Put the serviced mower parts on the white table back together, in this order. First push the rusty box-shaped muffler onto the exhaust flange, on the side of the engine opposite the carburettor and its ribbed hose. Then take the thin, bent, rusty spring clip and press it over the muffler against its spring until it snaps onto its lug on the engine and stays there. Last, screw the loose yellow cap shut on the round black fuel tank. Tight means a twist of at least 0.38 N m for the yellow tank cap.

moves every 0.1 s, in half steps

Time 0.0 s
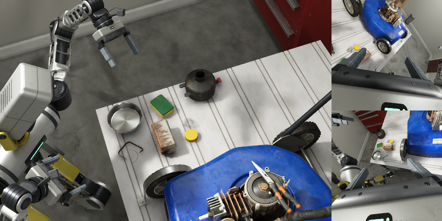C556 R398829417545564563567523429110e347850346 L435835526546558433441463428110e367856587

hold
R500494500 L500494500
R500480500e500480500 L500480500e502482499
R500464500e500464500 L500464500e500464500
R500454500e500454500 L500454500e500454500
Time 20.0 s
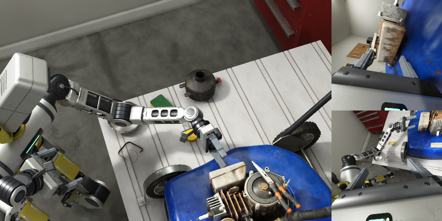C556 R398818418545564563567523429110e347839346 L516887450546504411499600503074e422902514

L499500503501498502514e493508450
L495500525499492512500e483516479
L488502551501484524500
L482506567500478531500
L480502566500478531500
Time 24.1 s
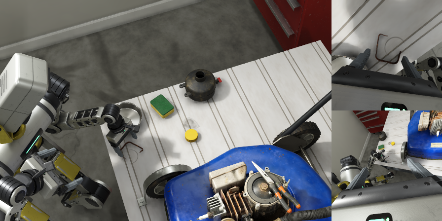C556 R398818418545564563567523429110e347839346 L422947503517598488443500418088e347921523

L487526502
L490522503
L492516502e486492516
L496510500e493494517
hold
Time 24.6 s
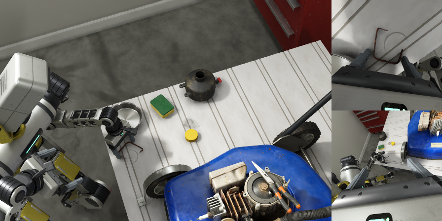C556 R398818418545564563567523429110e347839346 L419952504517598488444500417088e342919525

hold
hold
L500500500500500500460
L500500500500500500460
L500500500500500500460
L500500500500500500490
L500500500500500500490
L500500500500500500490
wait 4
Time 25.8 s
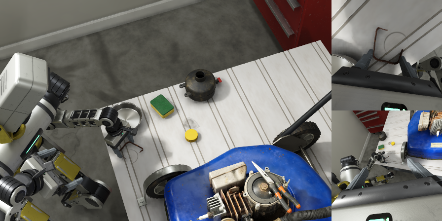C556 R398818417545564563567523429110e347839346 L419953504517598488444500417073e342919525

L517482498499500494500e509508487
L538462494499500485500e524512481
L557444489501502479500e544518476
L570432487506506477500e564522472
L575426484511508477500e578522459
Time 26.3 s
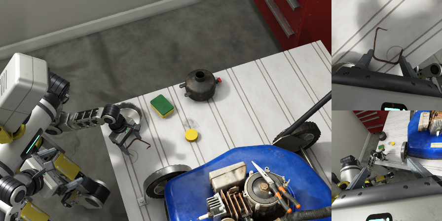C556 R398818418545564563567523429110e347839346 L430942501530595488443508419073e351922520

L576422482515508477500e584518453
L574422478515508477500e588510453
L575422480515510477500e587504451
L575422480515510477500e587496450
L574422478515508477500e584490453
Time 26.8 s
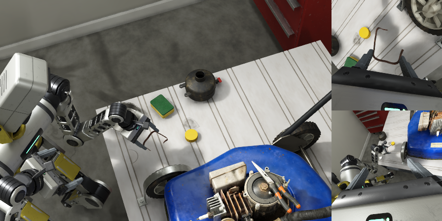C556 R398818418545564563567523429110e347839346 L452919495551586498441534427073e379924504

L574420478515508477500e582484463
L575420480515510477500
L575420480515510477500
L574420478515510477500
L573420476517510476500
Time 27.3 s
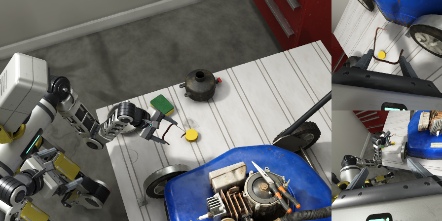C556 R398818417545564563567523429110e347839346 L470899490566575504443554437073e396919500

L572420475516510474500e567468500
L572422470516510474500e564466502
L572424466516510474500
L568428457518512473500
L562436446520514472500
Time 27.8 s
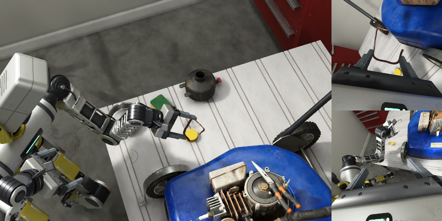C556 R398818417545564563567523429110e347839346 L489879481582556508453575452073e413909499

L548458431522514473500e523480493
L531482415523512475500e507492492
L507512407519512479500e489506488
L490532404517512485500e477514485
L482544406516510487500e474516484
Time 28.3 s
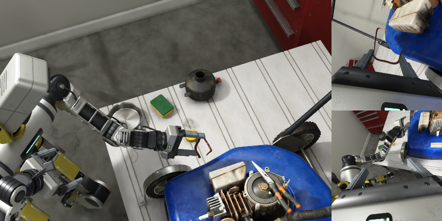C556 R398818418545564563567523429110e347839346 L495876459593537507466590473073e414908495

L484544407515508486500e478510482
L499542413515506481500
L512540422514506479500
L523534439510504479500
L528522459506502481500
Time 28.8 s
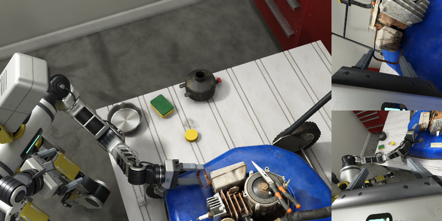C556 R398818417545564563567523429110e347839346 L497888437598518506483598487073e411908490

L520510478
L508504494
hold
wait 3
L501500502
hold
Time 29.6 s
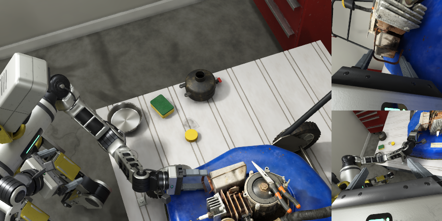C556 R398818417545564563567523429110e347839346 L499888435599515506485598488073e411907489

hold
hold
L500498500e513496512
Le531486525
Le541476533
Le543472532
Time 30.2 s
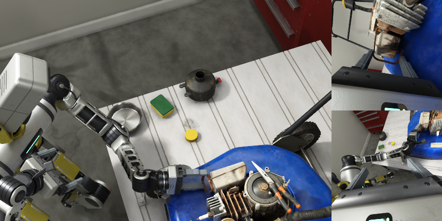C556 R398818418545564563567523429110e347839346 L499888435599515506486598488073e416905494

L500500500500500500500e542470530
Le538468526
L501500502
hold
hold
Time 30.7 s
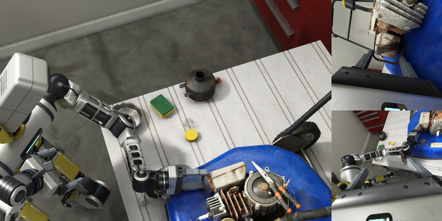C556 R398818418545564563567523429110e347839346 L499888435599515506486598488073e423899498

hold
L505502502499500498500
L513504507500500496500
L522504512e492508502
L528502511e487512493
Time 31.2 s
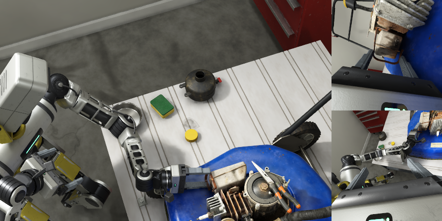C556 R398818418545564563567523429110e347839346 L502889437599513506487598487073e423900499

L530502510e488510490
L532498511e490508489
L533500512e492506488
L533500512e493504486
L530500512e493502486
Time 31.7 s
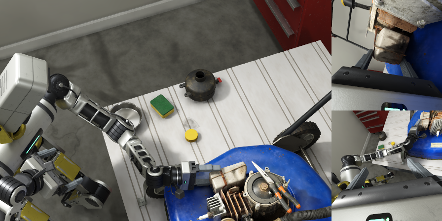C556 R398818417545564563567523429110e347839346 L511889440599513506487598488073e420902496

L530500512e500498491
L527500509
L521498507
L511498504
hold
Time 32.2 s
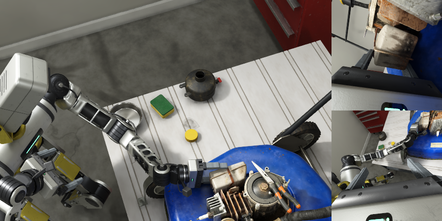C556 R398818417545564563567523429110e347839346 L516889441599513506488598488073e421901495

hold
L501498502500496500500
L501496502500492500500
hold
hold
L499496498497498499510
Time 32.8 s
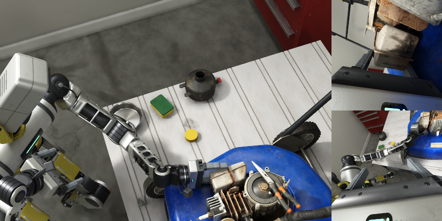C556 R398818417545564563567523429110e347839346 L516889441599513509488598488073e421900493

L501496497497498499507
L501506497
hold
L500502500500500500500
hold
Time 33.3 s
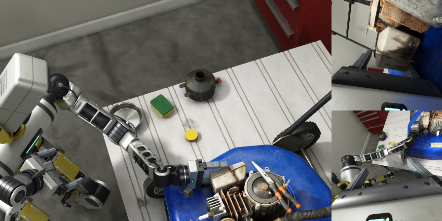C556 R398818418545564563567523429110e347839346 L516889441599513510488598487080e421900492

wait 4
L500504500
hold
hold
L493504499
L484504499
L476502505
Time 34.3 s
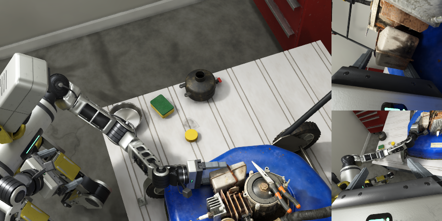C556 R398818417545564563567523429110e347839346 L515889441599513510489598487079e421900493

L472502512
L475500526
L478498536
L487498527
L496498509
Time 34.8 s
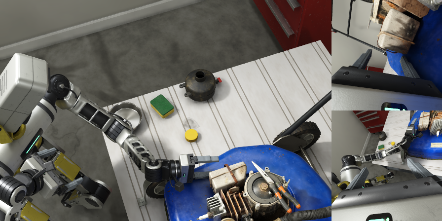C556 R398818418545564563567523429110e347839346 L509888447599513510488598487080e418905499

hold
hold
hold
hold
hold
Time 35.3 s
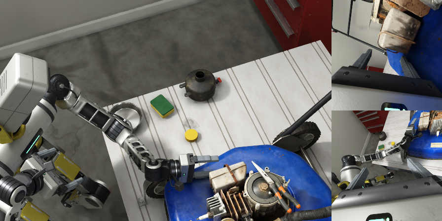C556 R398818417545564563567523429110e347839346 L509888447599513510488598487080e418905499

L500498500
hold
hold
hold
L504506504483510511460
L506510508463520521460e486514516
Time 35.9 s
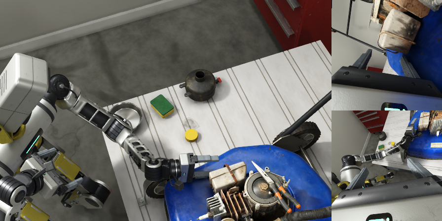C556 R398818417545564563567523429110e347839346 L509889447598516507485597483071e417906499

L508510512456524524460e486516521
L506510508456526524488
L507508510456526524500
L505506509456524524500
L505506506457524526500
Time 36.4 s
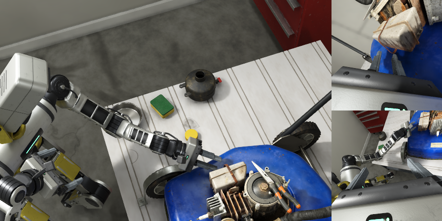C556 R398818418545564563567523429110e347839346 L511891450590535474457577453029e416908506

L506506504456524524500e509494536
L505504502456524524500
L504504500456526524500
L505502497456526524500
L505502497456524524500
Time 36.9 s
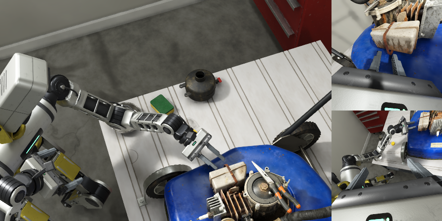C556 R398818418545564563567523429110e347839346 L513892451572537441430542442029e418906514

L505500497456524524500
L507498496456526524500
L509498491458524523500
L509498487463520521500
L505496488478514514500
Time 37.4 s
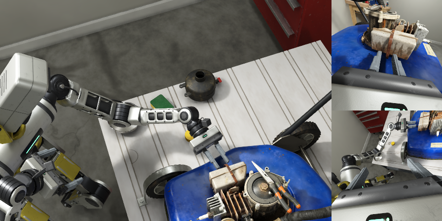C556 R398818417545564563567523429110e347839346 L515892449550523416414504450029e422903514

hold
hold
hold
hold
hold
L503500492
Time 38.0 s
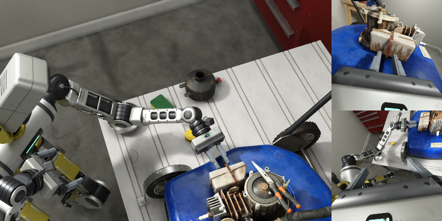C556 R398818417545564563567523429110e347839346 L515891448547521414412500452029e423902513

L507500483
L510500479
L509500482
hold
L502500495
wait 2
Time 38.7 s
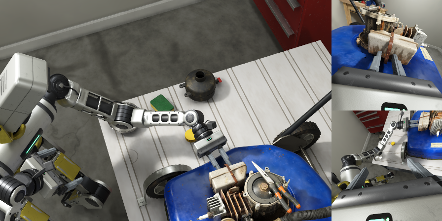C556 R398818418545564563567523429110e347839346 L517891445547521414412500452029e424900510

L503500496500498500470
hold
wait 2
L499502498500500500500
hold
hold
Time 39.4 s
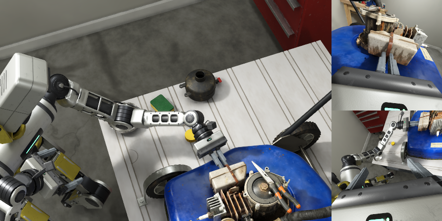C556 R398818418545564563567523429110e347839346 L517891444547521414412500452008e424900510

L499502498500508500500
L497502499500516500500
L496502500500518500500
L494502501500516500500
L496502502500510500500
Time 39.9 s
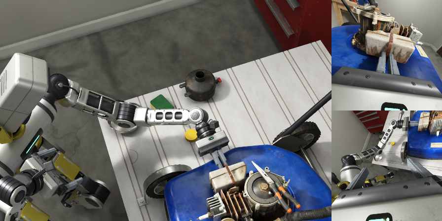C556 R398818418545564563567523429110e347839346 L516891444537520409407500462008e427897510

L498502501
hold
hold
L500502500503500501512
hold
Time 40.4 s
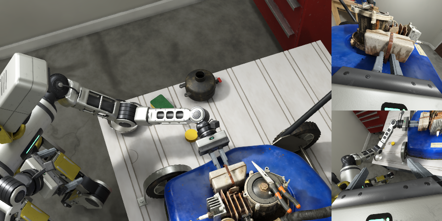C556 R398818417545564563567523429110e347839346 L516892444535521409407500464020e428896510

L500498500500500500500
hold
hold
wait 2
L496500513
L494500523
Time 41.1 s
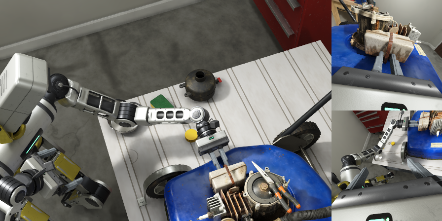C556 R398818417545564563567523429110e347839346 L515891445535521409407500464020e427897510

L495500521
hold
L500500500
hold
L500500500497502499480
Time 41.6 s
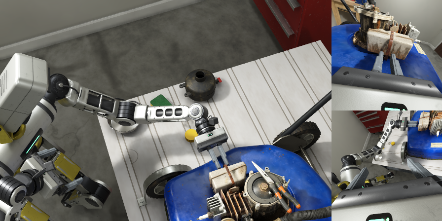C556 R398818417545564563567523429110e347839346 L515891448535520408407500464011e427897512

L500500500488502495500
L501502502478502491500
L501504502475504490500
L501500502476504492500
L500498500486502494500
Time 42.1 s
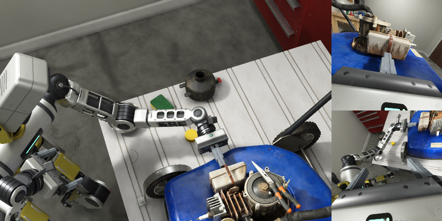C556 R398818417545564563567523429110e347839346 L515892448533501406406500467000e425899509

hold
hold
L503500492
L504500487
L505500484
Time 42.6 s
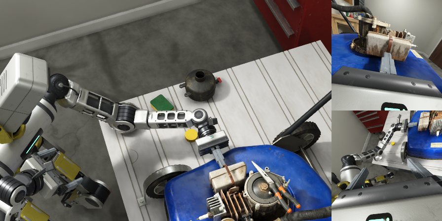C556 R398818417545564563567523429110e347839346 L516892446533500406406501467000e426898508

L504500487
L504500489
L503500492
L502500490
L503502487
